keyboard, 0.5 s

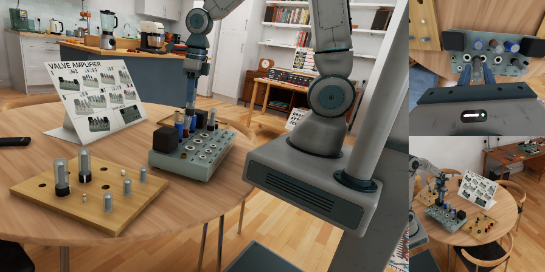R -20 175 798, 0 100 -1, 18 1 98, 28. Base. Camera 1128, 5 35 93, 99 -13 0

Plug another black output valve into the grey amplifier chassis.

> d54 f50 w69 e13 x28
